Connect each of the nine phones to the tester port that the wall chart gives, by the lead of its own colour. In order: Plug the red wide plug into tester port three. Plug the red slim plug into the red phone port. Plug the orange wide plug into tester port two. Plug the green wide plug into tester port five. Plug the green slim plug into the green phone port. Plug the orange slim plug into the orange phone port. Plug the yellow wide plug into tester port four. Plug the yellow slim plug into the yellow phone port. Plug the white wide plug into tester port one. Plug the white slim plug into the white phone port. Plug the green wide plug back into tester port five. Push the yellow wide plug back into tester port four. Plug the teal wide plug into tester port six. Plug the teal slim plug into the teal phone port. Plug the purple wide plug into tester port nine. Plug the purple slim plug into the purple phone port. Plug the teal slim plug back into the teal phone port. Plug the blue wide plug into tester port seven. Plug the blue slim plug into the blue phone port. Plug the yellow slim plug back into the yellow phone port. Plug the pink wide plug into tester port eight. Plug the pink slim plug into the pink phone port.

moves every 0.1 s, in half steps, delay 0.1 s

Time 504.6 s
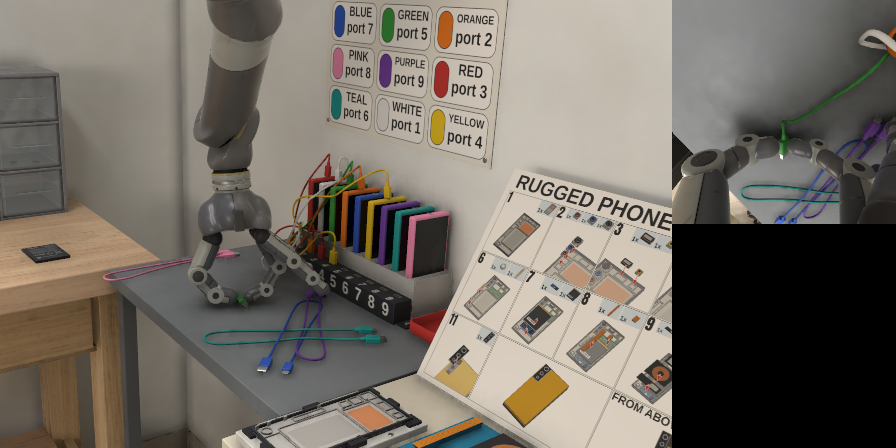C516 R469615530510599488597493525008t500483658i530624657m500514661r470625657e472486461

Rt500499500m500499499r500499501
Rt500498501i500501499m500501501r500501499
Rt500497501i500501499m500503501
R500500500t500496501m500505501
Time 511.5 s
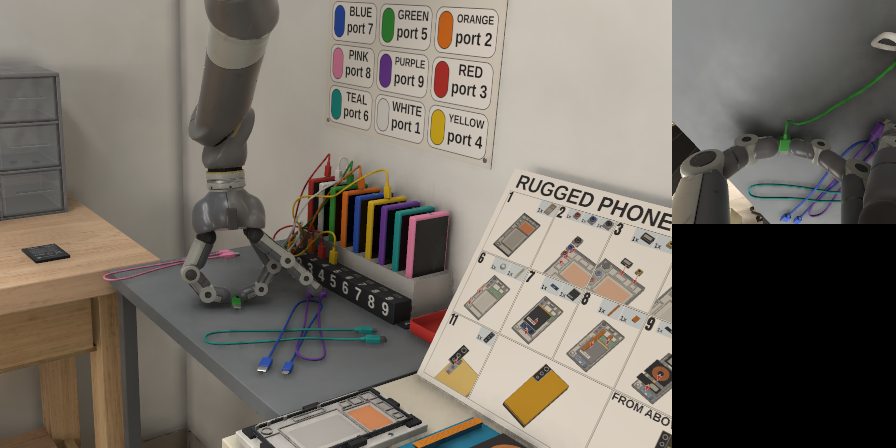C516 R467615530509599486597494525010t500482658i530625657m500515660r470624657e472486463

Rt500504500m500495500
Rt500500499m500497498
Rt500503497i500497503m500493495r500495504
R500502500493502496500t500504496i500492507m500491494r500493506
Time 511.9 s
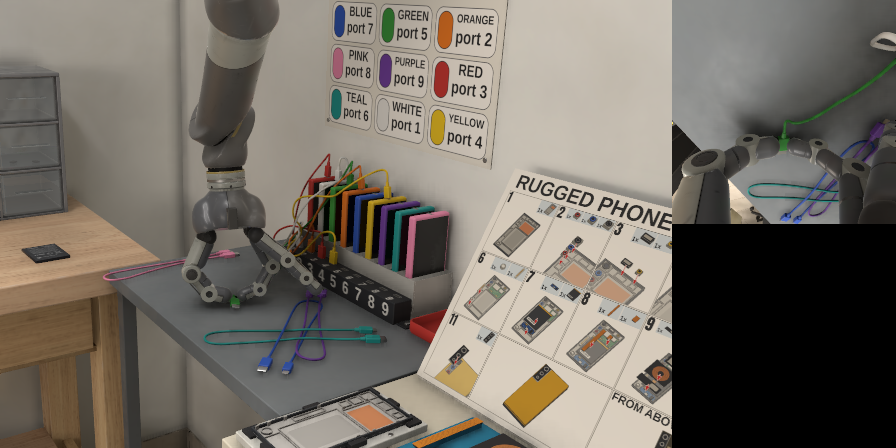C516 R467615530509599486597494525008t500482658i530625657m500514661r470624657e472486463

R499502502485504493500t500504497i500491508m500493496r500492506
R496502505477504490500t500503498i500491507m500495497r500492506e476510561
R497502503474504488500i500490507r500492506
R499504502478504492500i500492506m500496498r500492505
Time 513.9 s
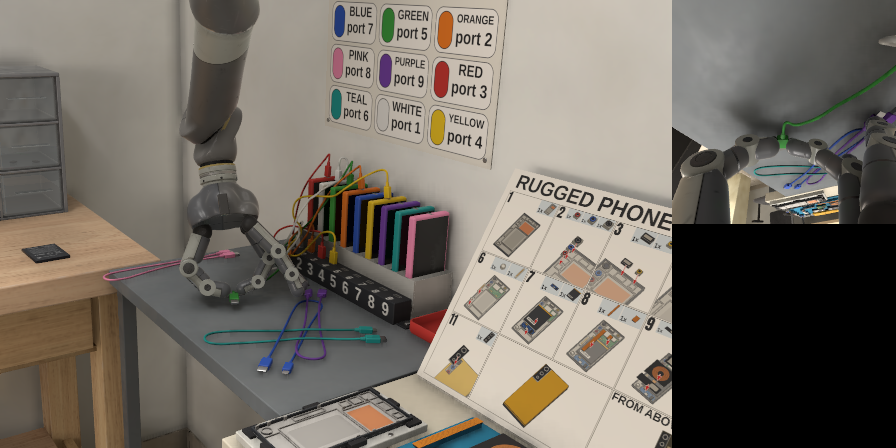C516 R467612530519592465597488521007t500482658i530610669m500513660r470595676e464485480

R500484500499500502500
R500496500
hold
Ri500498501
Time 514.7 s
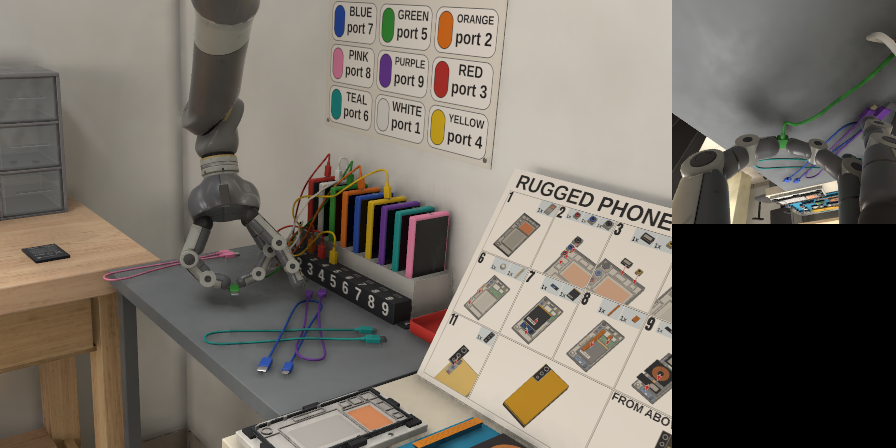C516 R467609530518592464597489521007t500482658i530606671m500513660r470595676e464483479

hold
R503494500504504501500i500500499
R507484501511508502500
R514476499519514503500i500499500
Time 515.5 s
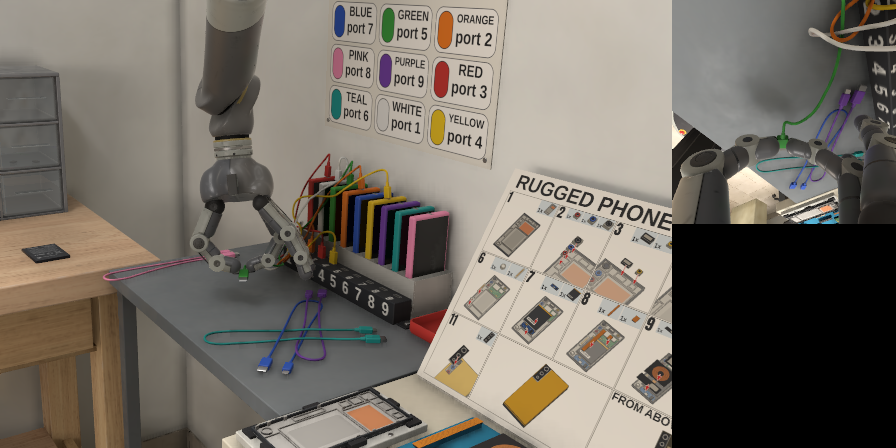C516 R471602531512598482599489503007t500482658i530598675m500513660r470595676e468476467

R521482503528522495500
R520486507528520492500
R522490508529520491500
R522492508529520491500
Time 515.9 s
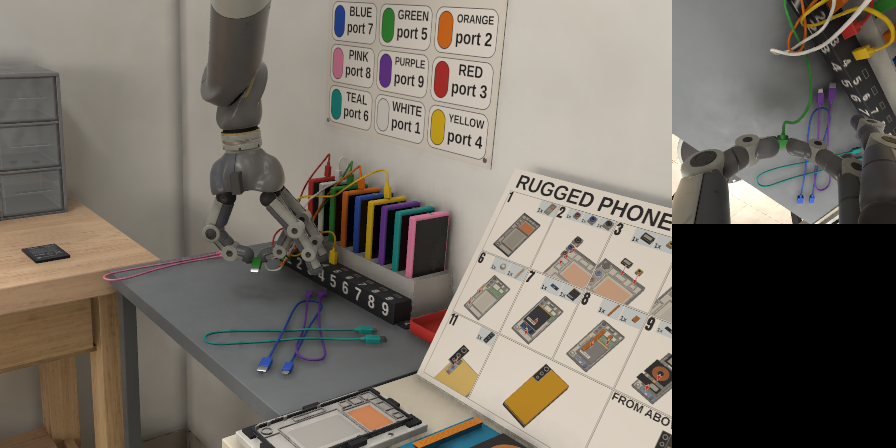C516 R476599533515599501598485485007t500482658i530595676m500513660r470595676e471471454

R523492507526520491500e505492460
R523492507526520491500
R522494508529518491500
R522494508529518491500
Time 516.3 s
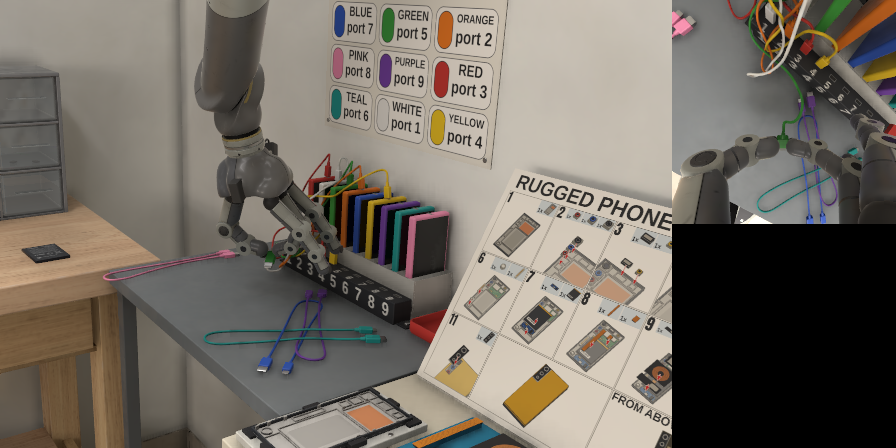C516 R481597535523595519593484466007t500482658i530595676m500513660r470595676e472469446

R522494508529520491500
R523494510528520489500
R523494510528520489500e514546456
R522496511528520489500e515558452
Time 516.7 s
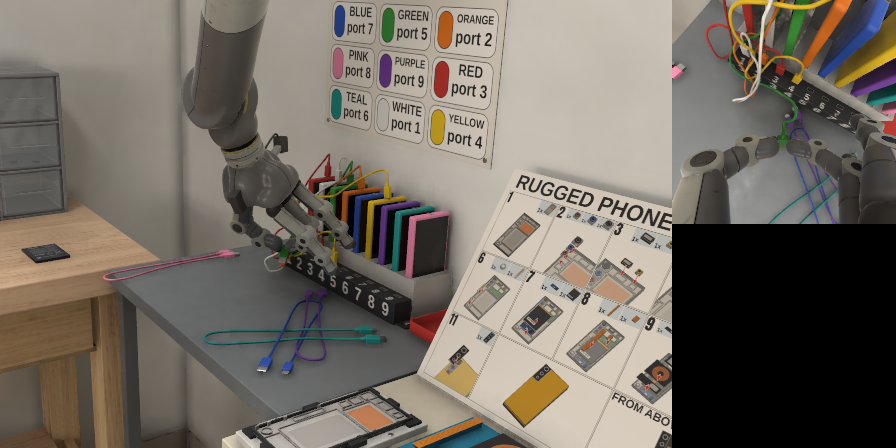C516 R486595537534588534585486450007t500482658i530595676m500513660r470595676e474472439

R522496511526520488500e513564461
R521498513524520484500
R522498514523520480500
R522498514520520477500
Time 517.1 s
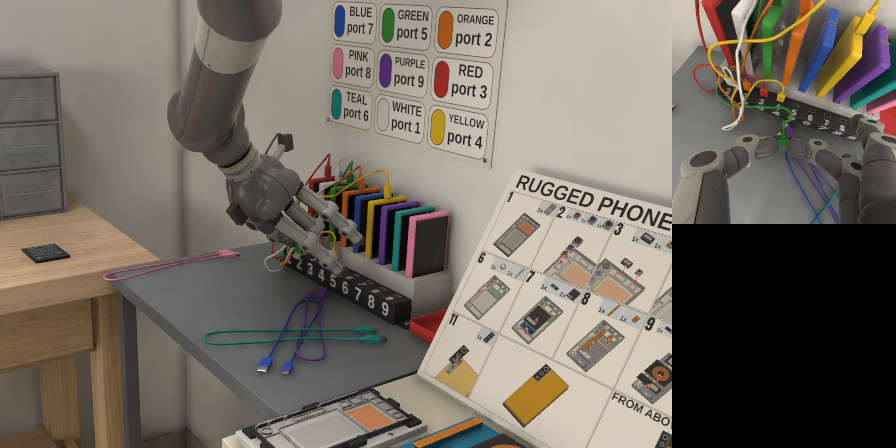C516 R492594540548576543575489435007t500482658i530595676m500513660r470595676e477485431

R522498514520522477500
R521500515521522476500e500584506
R521502515521522476500
R521502513518520479500
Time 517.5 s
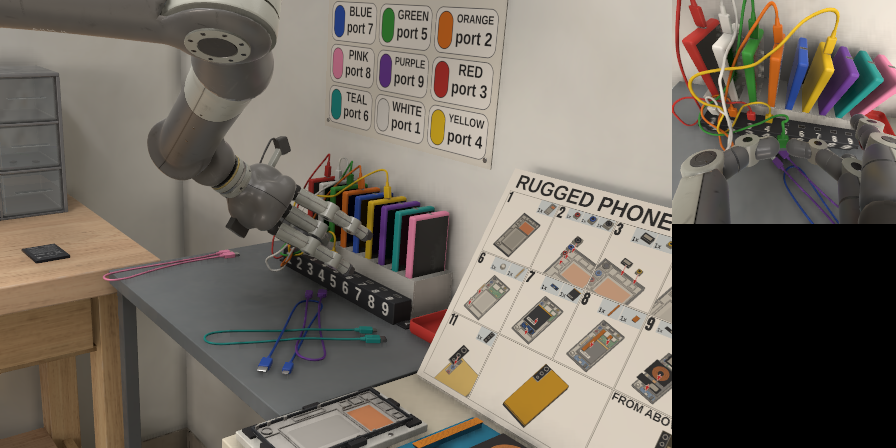C516 R497593544567560544562489422007t500482658i530595676m500513660r470595676e477500431

R518502513517518480500
R520504514513514485500
R524504518506508490500
R527504521
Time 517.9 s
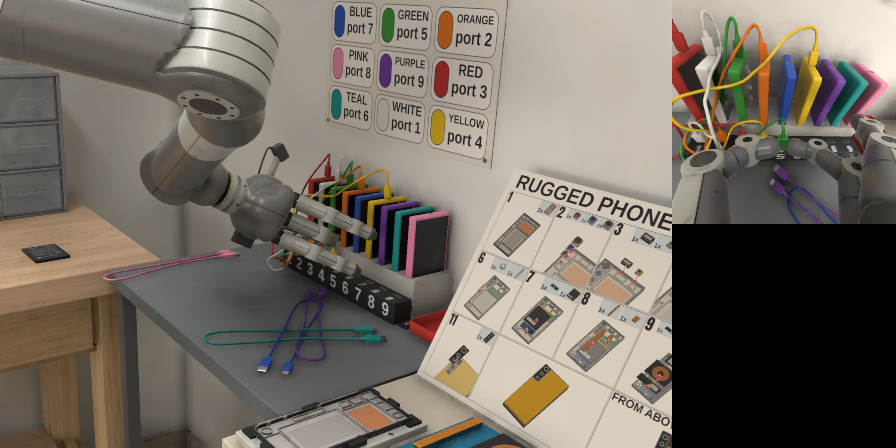C516 R502593547578546542551491414007t500482658i530595676m500513660r470595676e476514435

R527506521
R522504514
hold
R500500500
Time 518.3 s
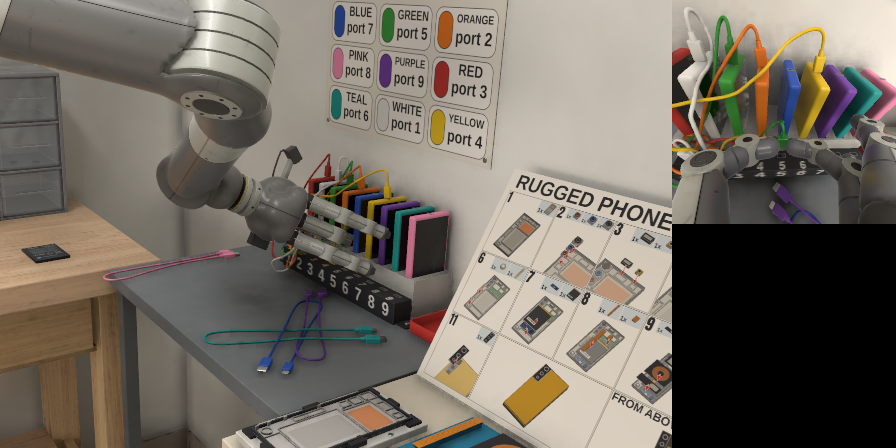C516 R507594551579545541550491414007t500482658i530595676m500513660r470595676e475515439

hold
R500500500
R501506498498500499500
R501514498494500495500
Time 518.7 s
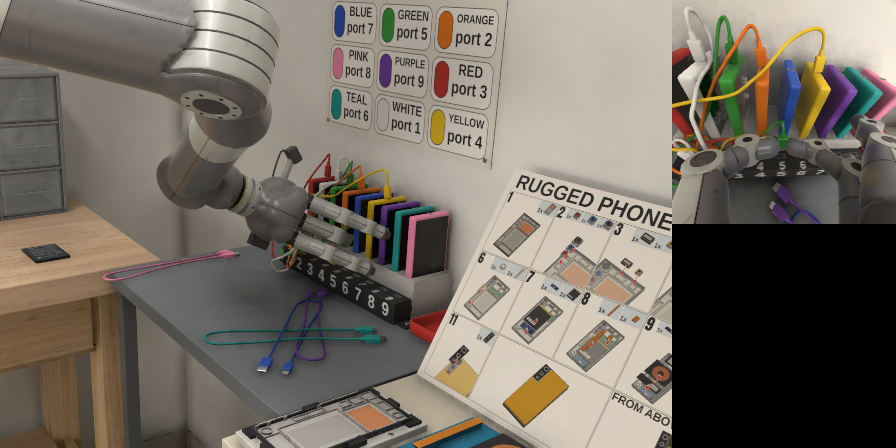C516 R507595550579545541550490414007t500482658i530595676m500513660r470595676e475515439

R501518498492500493500
R503518500495500493500
R500518500495500496500
R498518499495500496500
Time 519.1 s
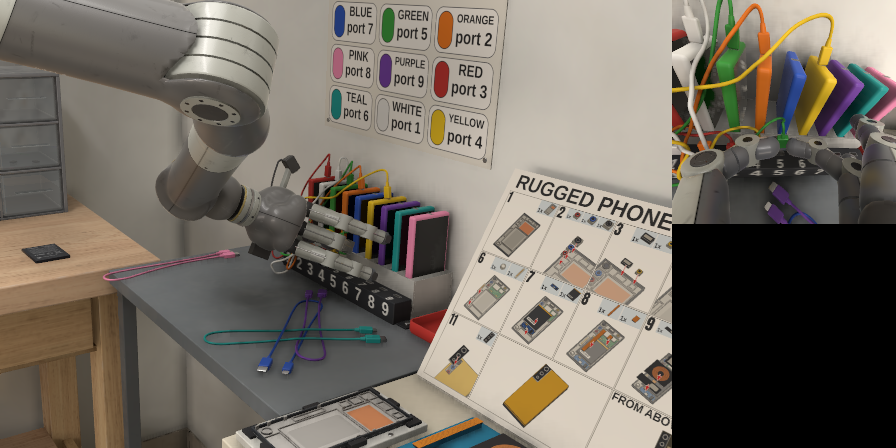C516 R508598550581543539550484415007t500482658i530595676m500513660r470595676e475517442

R500512500495500496500
hold
hold
hold
R500504500
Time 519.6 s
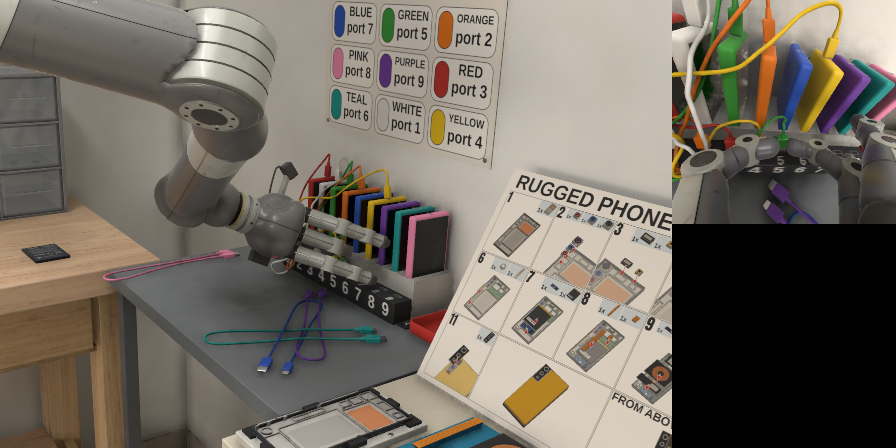C516 R508600550582543538549481415007t500482658i530595676m500513660r470595676e474518443

R500506500
R502508501
R502506501
R502506501
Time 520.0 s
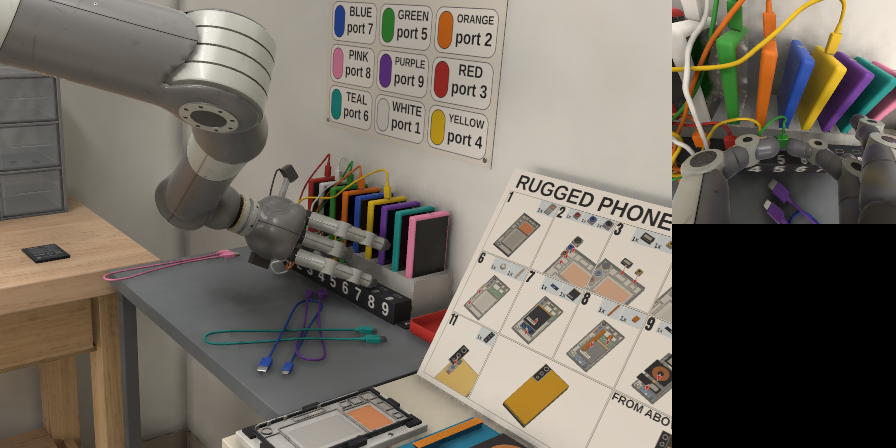C516 R508602550582543538549482415007t500482658i530595676m500513660r470595676e474519444

R503506503
hold
hold
hold
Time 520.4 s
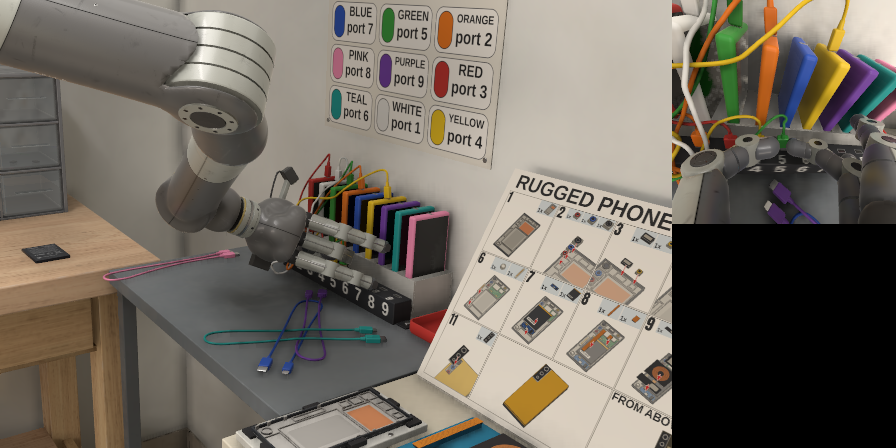C516 R508602550582543538550482415007t500482658i530595676m500513660r470595676e474519444

R502502501t500516491m500476485
R503504500t500517490m500475483
R501506498
R501508498m500474483
R502510501
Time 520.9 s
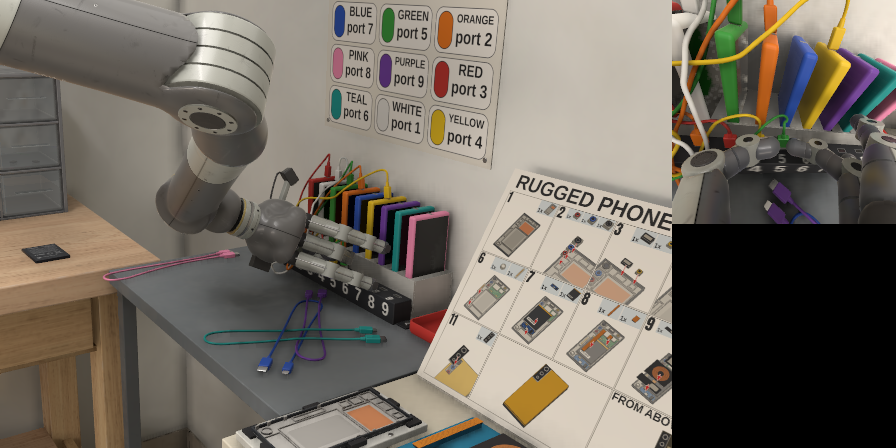C516 R508603550582543539550481415007t500483658i530595676m500513661r470595676e474519444

R502510501
R502514501
R502516501
hold
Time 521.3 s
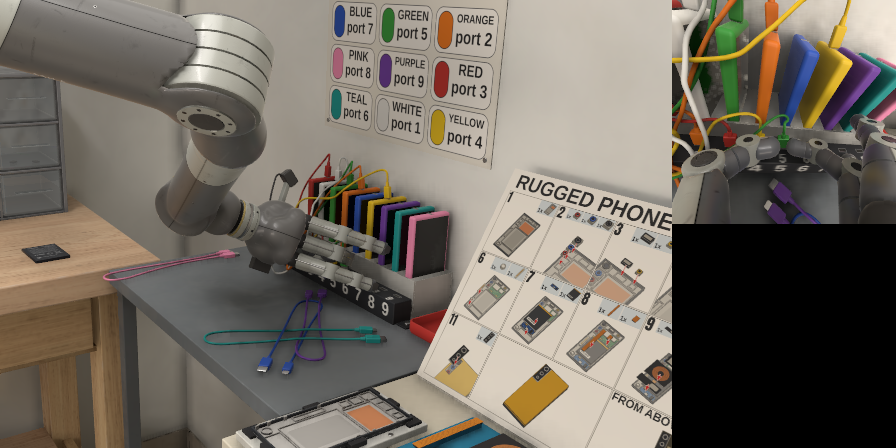C516 R508603550582542539550481415007t500483658i530595676m500513661r470595676e474520445

hold
R501512498t500515491i500502499m500476485r500502499
R501510498t500509495i500514493m500486492r500506497
Rt500501498i500517491m500498497r500518491
Rt500498499i500520487m500503499r500526483
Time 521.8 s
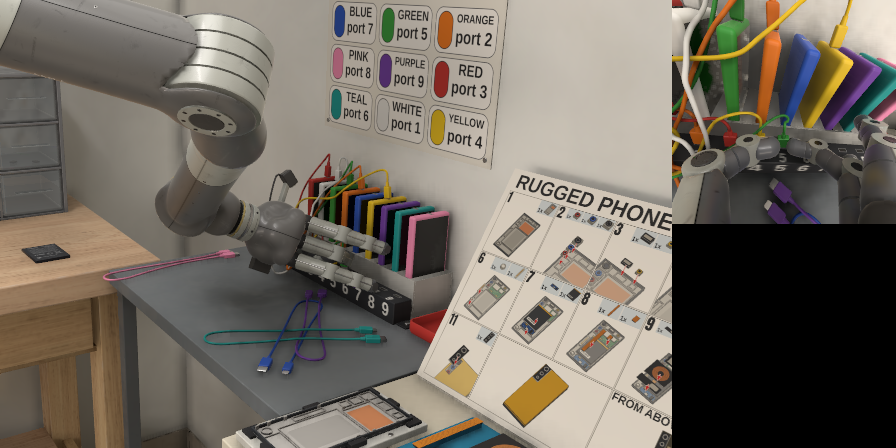C516 R508604550582542539550481415007t500483658i530603673m500513661r470599674e474520445

Rt500498500i500515489m500504499r500523483
R502498501i500513490r500511490
R500488500502500501500t500498501i500508493m500502500r500509492e501500490
R502482501t500498501r500505496
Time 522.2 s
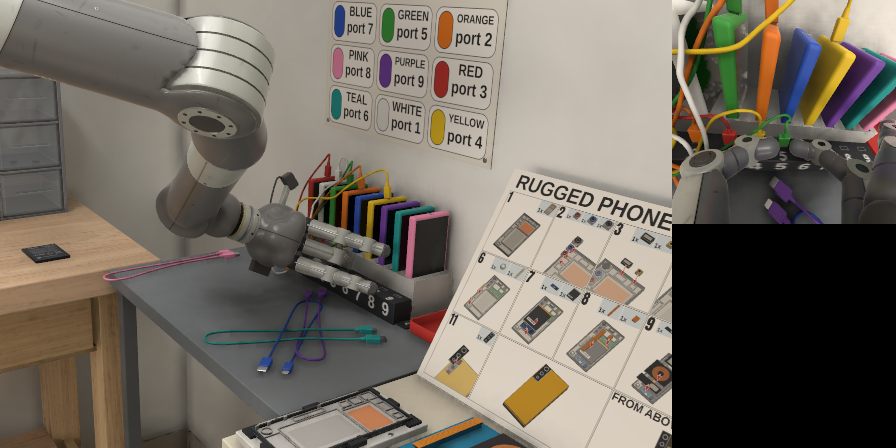C516 R508604550582543538550481415011t500482657i530623659m500517660r470620661e474520445

R502480501502500501500m500499501r500505496
R502480501504500501500r500501498
R507486504507498504500i500503497m500499500
R513492503510496506500i500503497r500502498
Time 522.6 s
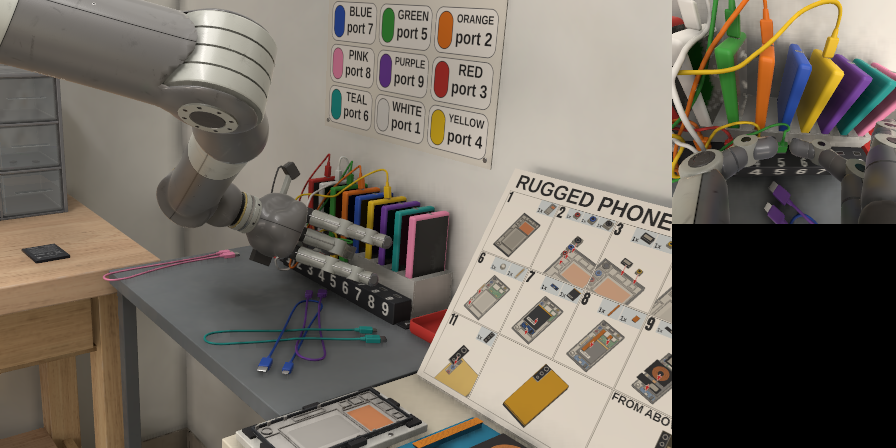C516 R508600551581543540550484415012t500481658i530619662m500517661r470623659e474519442

R515496505512496508500i500503497r500503497
R512498505510496506500i500506494r500503497
R509498502i500507494r500505496
Rr500503497
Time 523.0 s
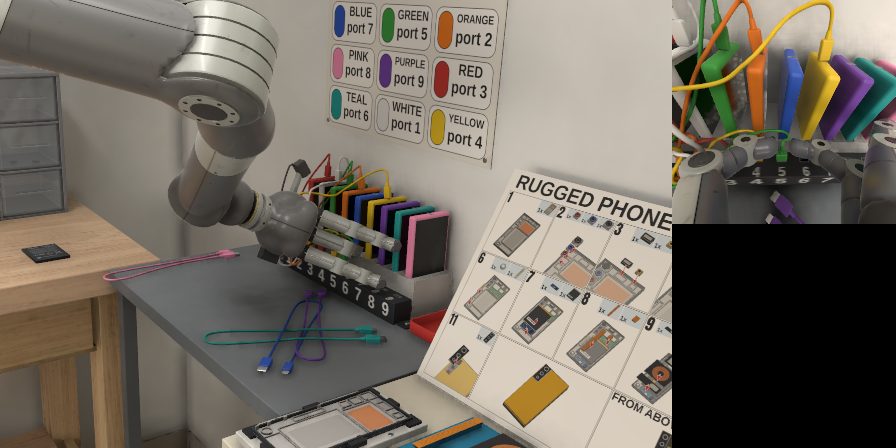C516 R511599552578543545553493416012t500480658i530618663m500516660r470620661e475516439

Rt500501500i500503497
Ri500503497r500504496
Ri500503497
Rr500505496
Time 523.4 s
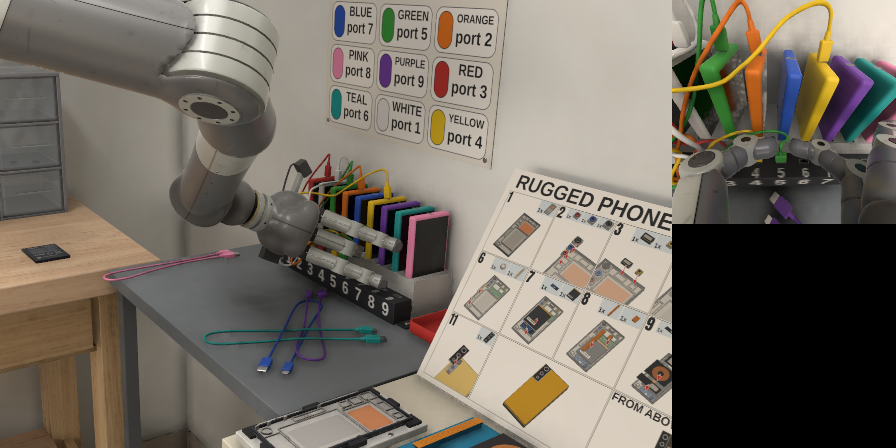C516 R511599552578543546553493416012t500481658i530621661m500516660r470620661e475516439

Rt500505500i500504496m500497500
R497500500t500504498i500502498m500494497r500502498
R496502499t500504500i500503497m500497500r500501498
Rt500504498i500502498m500494497r500499501
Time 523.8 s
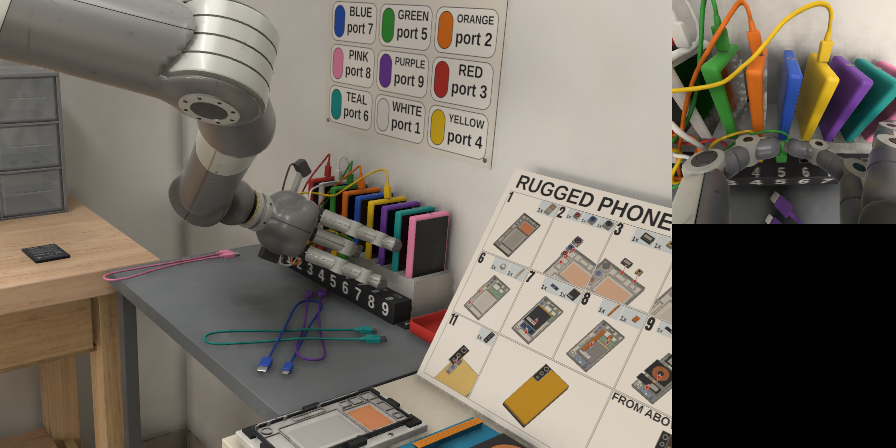C516 R511599552578543546553493416006t500483658i530621661m500513659r470623658e475516439

Rt500507496i500498501m500489495r500492506
R500506500i500494505m500491495r500492506
R500508500t500503499i500493506m500497499r500492506
R500510500t500501500m500500501r500492505
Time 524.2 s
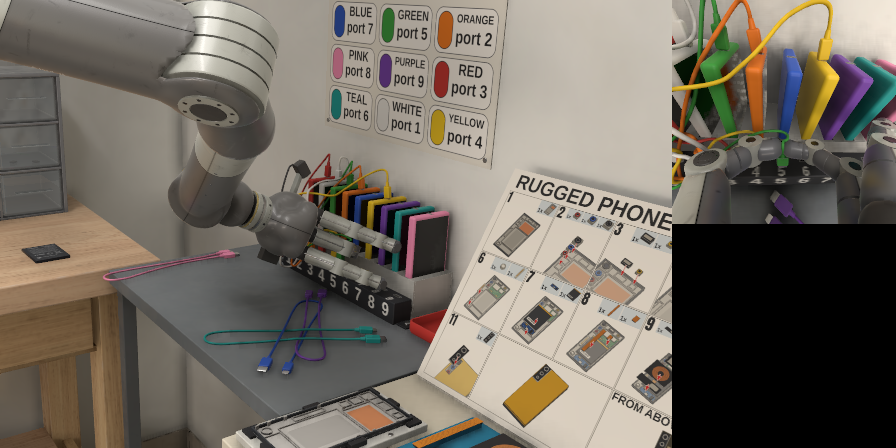C516 R511599552578543545553493416000t500486656i530614666m500508657r470616664e475516439

R503514500i500498501r500492505
R503516500t500501501m500500501r500493505
R504520501t500500501m500500501
R504522501i500498501m500500501r500501500
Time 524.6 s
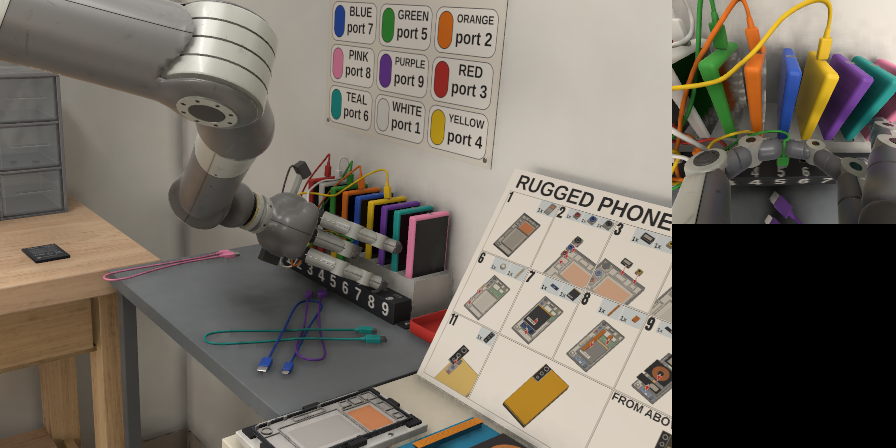C516 R511600552578543545553493415000t500487656i530613666m500510658r470608669e475517439

R503524500i500499501m500500501r500504498
R503526500i500500499r500506496
R500528500t500499501i500502498m500500501r500506496
Ri500503497r500506496
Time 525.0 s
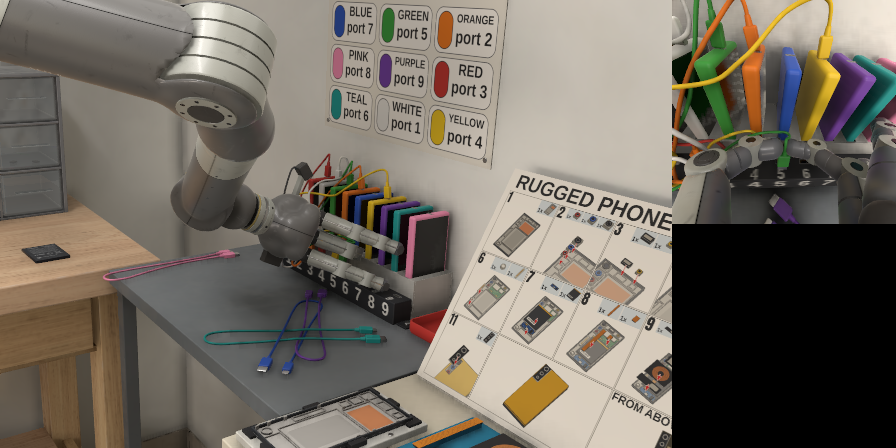C516 R512600552578543546553494415001t500486656i530614665m500511659r470612667e475517439

Ri500504497r500505496
Ri500504497r500504497
Ri500503498r500504496
hold
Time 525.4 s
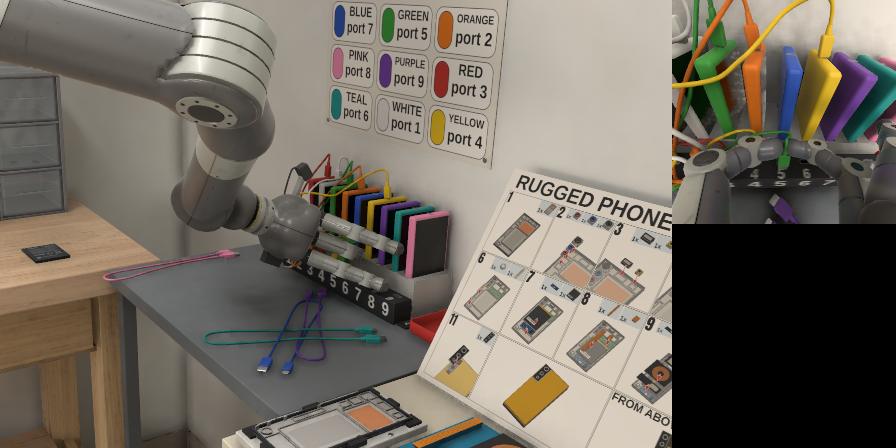C516 R512600552578543546553494416002t500486656i530619662m500512659r470617664e475517440

hold
R498526499m500499500
R498528499r500505496
hold
Rt500500501i500499501r500504497
Rt500501501i500497503m500498500r500501499
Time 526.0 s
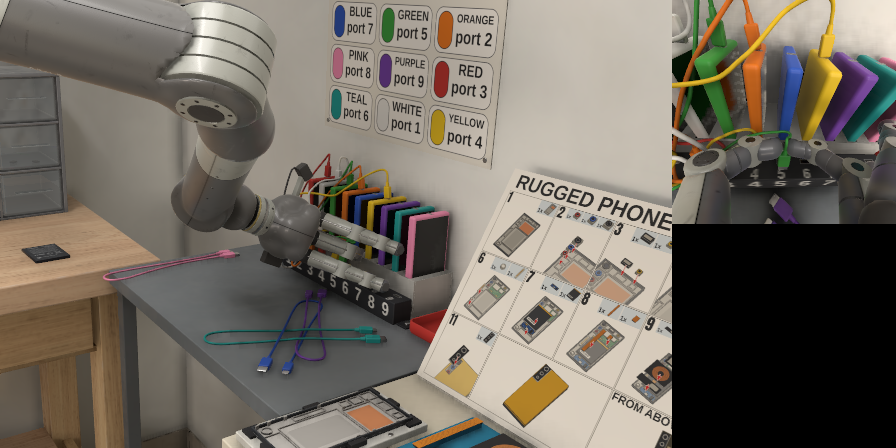C516 R512601552578543546553493416003t500486656i530620661m500512659r470621661e475517440

Ri500495504m500497500r500498501
Rm500497499r500497502
Ri500498501r500495504
Ri500497502r500493505
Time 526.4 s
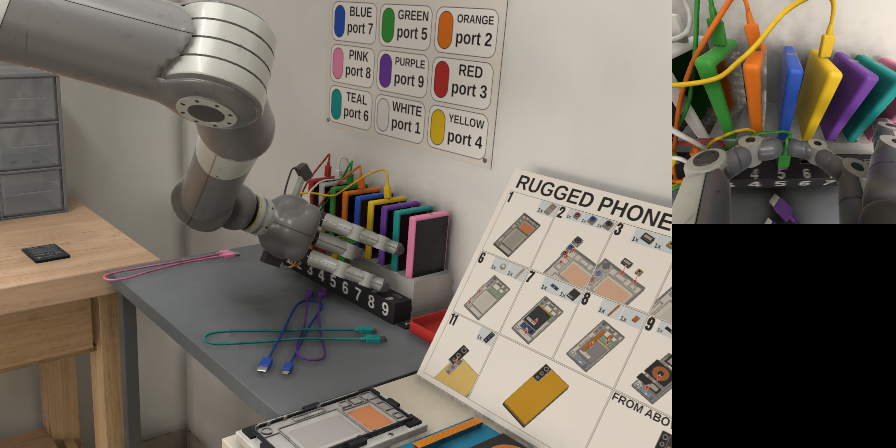C516 R512600552578543546553493416003t500486656i530616664m500512659r470618662e475517440

R498528499i500496502
Rr500497502
R496528499i500497502
hold
hold
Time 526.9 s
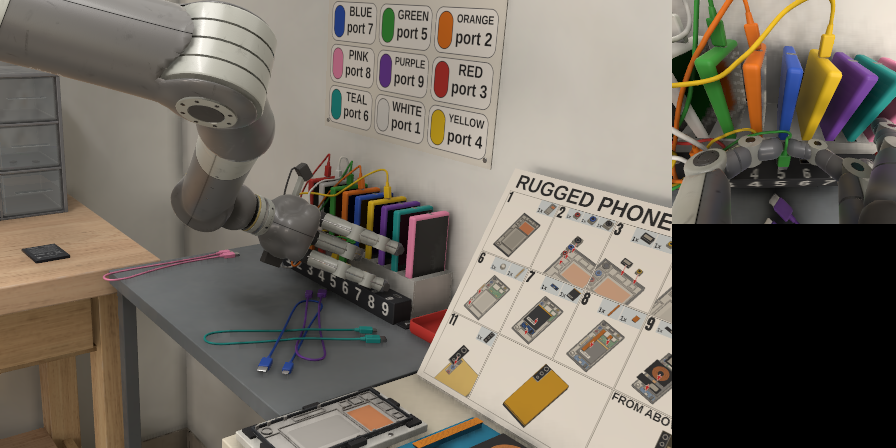C516 R512600552578543546553493416003t500486656i530615665m500512659r470612666e475517440

R496530499
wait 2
R494530500i500497503r500499501
Ri500496503r500498501
hold
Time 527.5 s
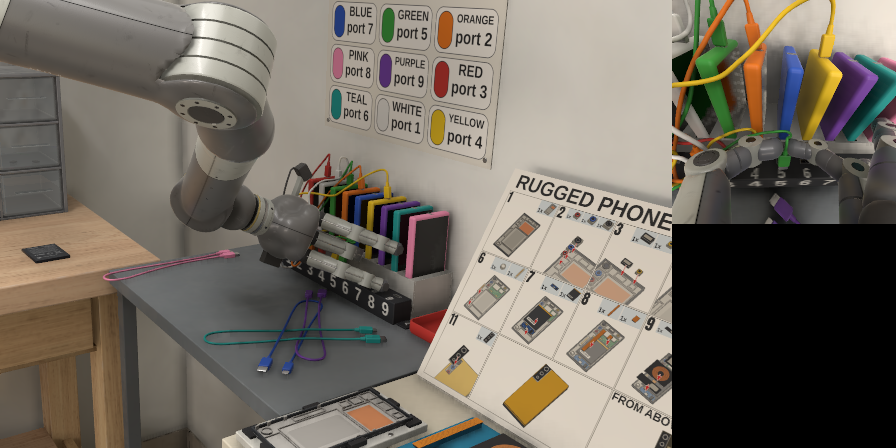C516 R511601552578542546553493416003t500486656i530615665m500513659r470612667e475517440

Ri500498501r500498501
Ri500496502
Ri500495503r500499501
R496532499i500494504
Rr500499501
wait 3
R496528499t500503499m500493497
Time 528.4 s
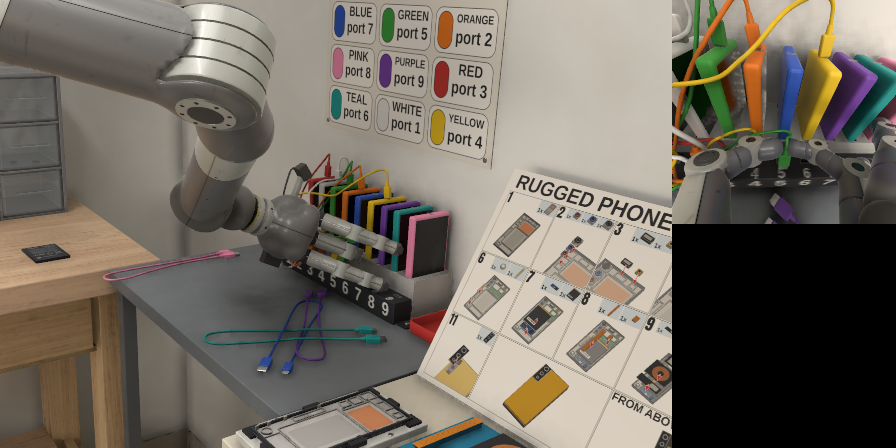C516 R511601552578542546553493415003t500486656i530614665m500513659r470609669e475517440

R496522499t500506498i500492505m500489495r500497502
R497516497t500507497m500487494r500495503
R497510497i500492505r500494504
Ri500492505r500494503
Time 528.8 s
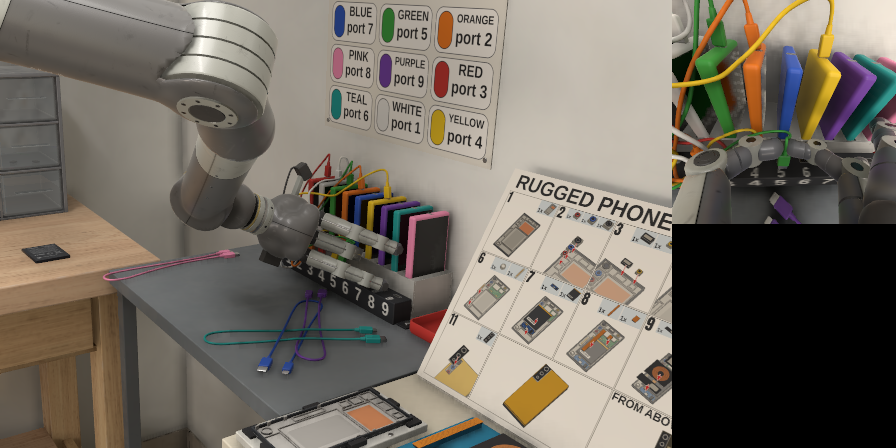C516 R511600552578543545553493415001t500487656i530613666m500511659r470607670e475517439

Ri500492505r500495503
hold
Ri500492505r500496502
hold
hold
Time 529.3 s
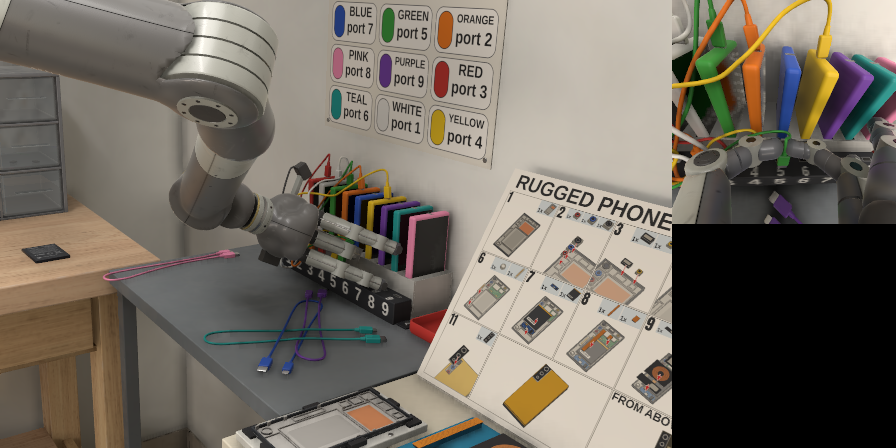C516 R511600551578543545553493415001t500487656i530611667m500511659r470599675e475517439

R500508500
R500502500i500492505r500498501
R500498500500500500500
R500496503498500499500
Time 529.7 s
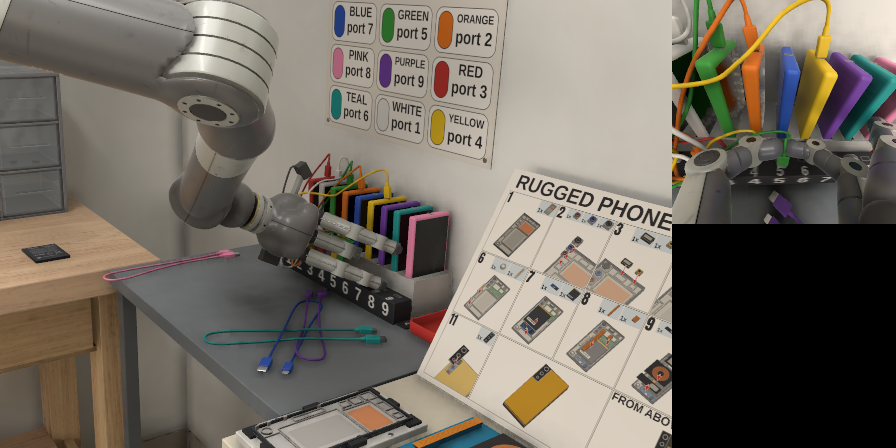C516 R511600551578543545552494415000t500487656i530610668m500509659r470597675e475516439

R502496507495502496500t500507497i500492505m500489494r500498500
R504498511494504495500i500492505
R505500512492504493500i500492505r500498500
R505500512492504493500i500492505
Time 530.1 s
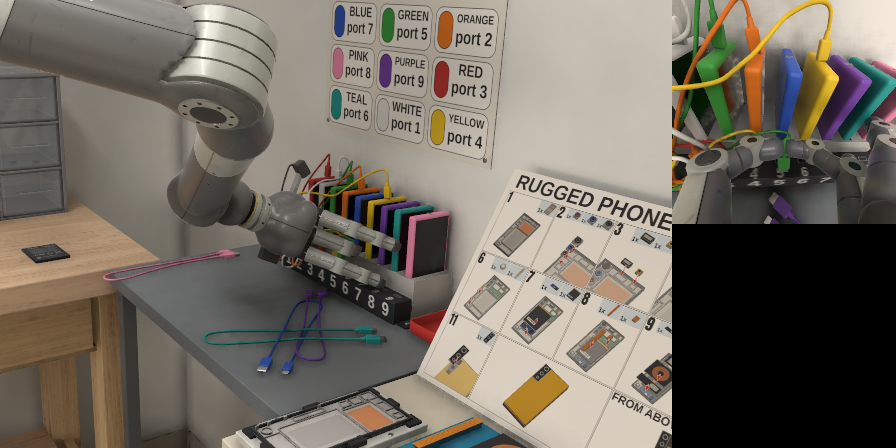C516 R511600552580543541550490414000t500488656i530609669m500509659r470595676e475517441

Ri500492505
Ri500492505
hold
hold
R505500507504498493500i500494503
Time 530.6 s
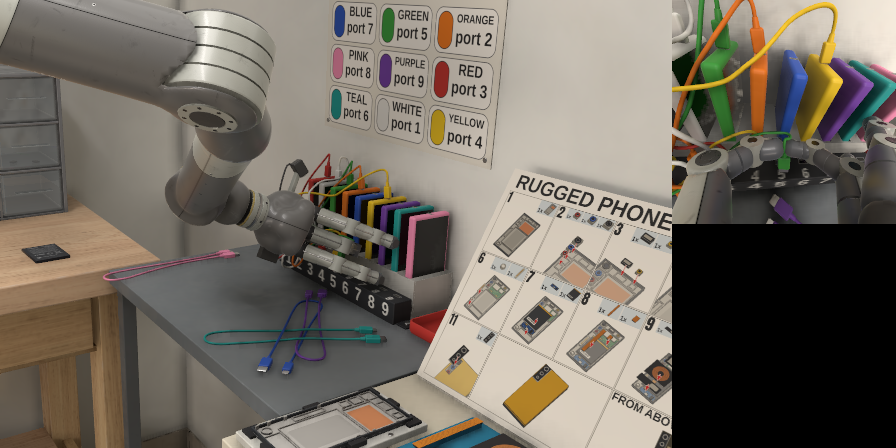C516 R511599552582542539548487413000t500488656i530607670m500509659r470594676e474519444

R503500505509498484500
R502500504513500479500
R502500504517500477500i500493504
R500498503515500479500i500493503
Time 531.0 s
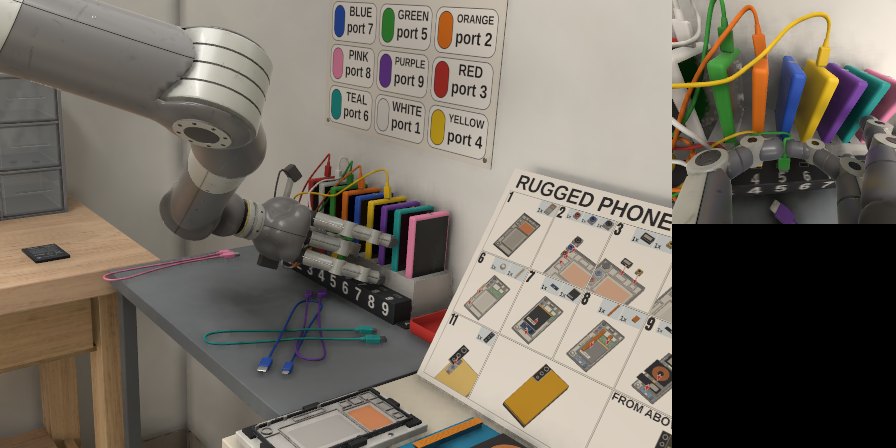C516 R511599552586531541546489412000t500488656i530603672m500509659r470594676e473524444

R499498502512500484500e491522511
hold
R502500501503500497500i500497501
hold
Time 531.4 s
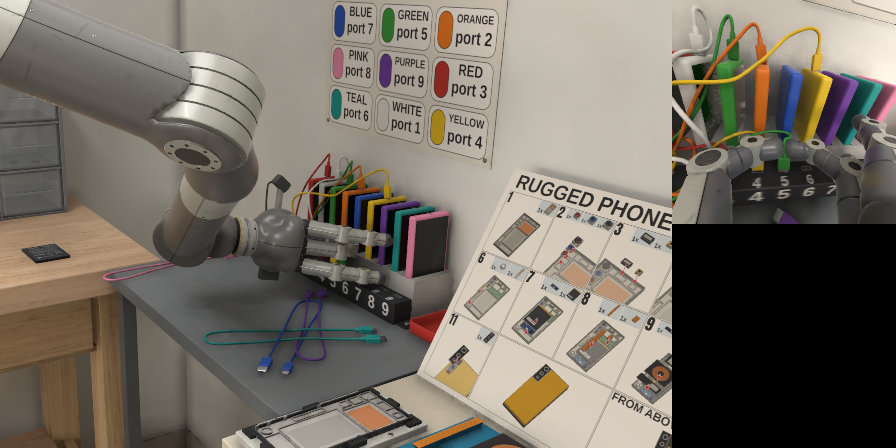C516 R511599553588518543545491411000t500488656i530596675m500509659r470594676e471529445

hold
hold
hold
hold
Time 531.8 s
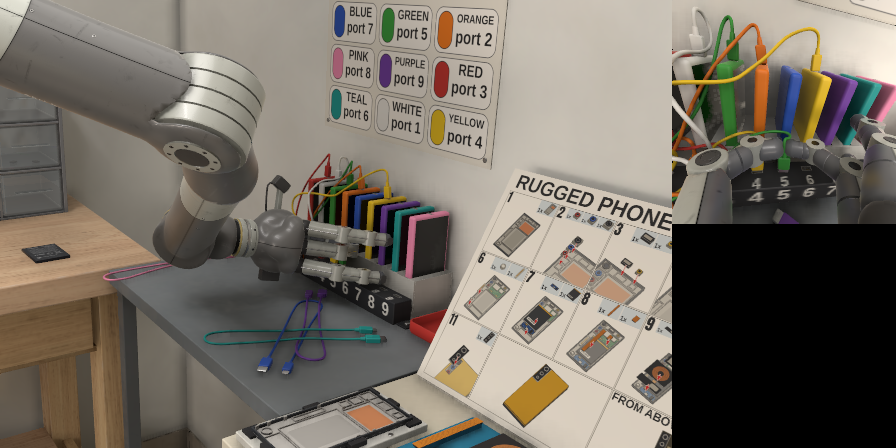C516 R511599553588518544545491411000t500488656i530595676m500509659r470594676e471529445

hold
hold
hold
hold
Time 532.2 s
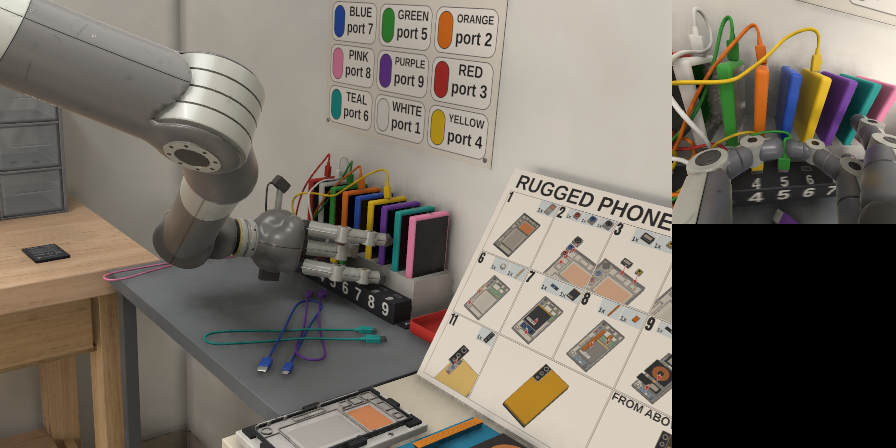C516 R511599553588517544545491411000t500488656i530595676m500509659r470594676e471529445

hold
hold
hold
hold
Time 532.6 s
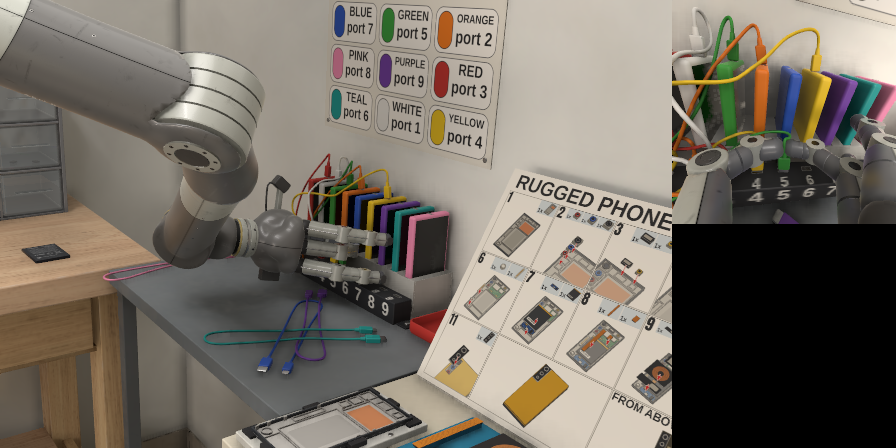C516 R511599553588517544545491411000t500488656i530595676m500509659r470594676e471529445

hold
R502500501
hold
hold
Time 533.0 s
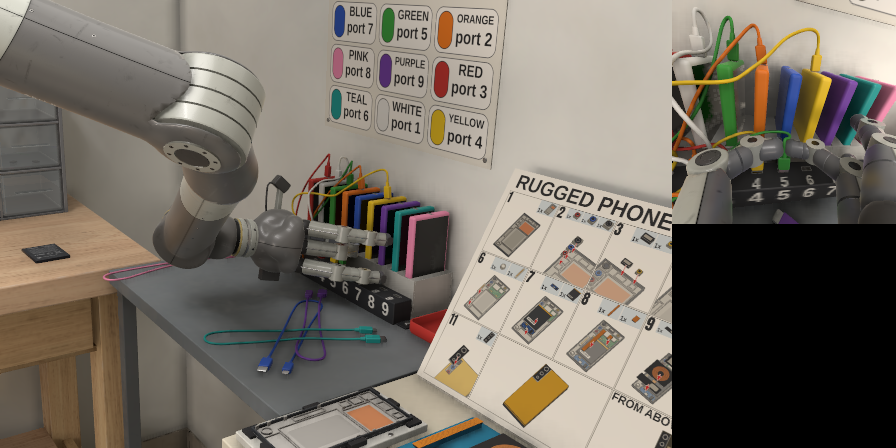C516 R511599553588517544545491411000t500488656i530595676m500509659r470594676e471529445

hold
hold
hold
hold
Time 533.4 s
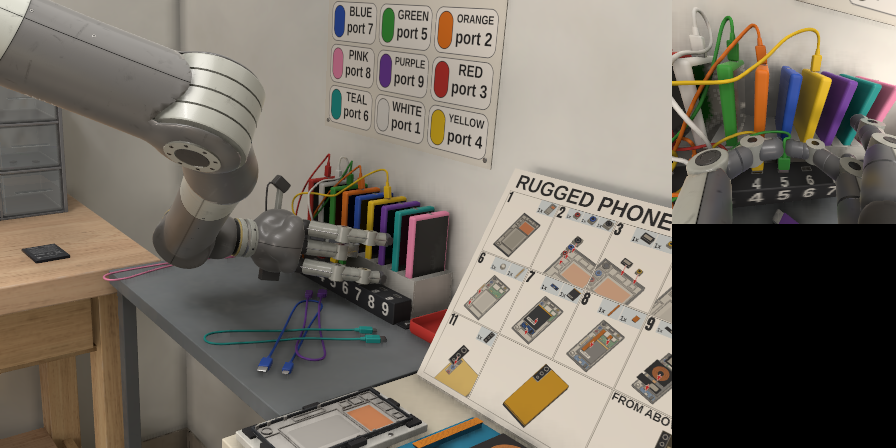C516 R511599553588517544545491411000t500488656i530595676m500509659r470594676e471529445

hold
hold
hold
hold
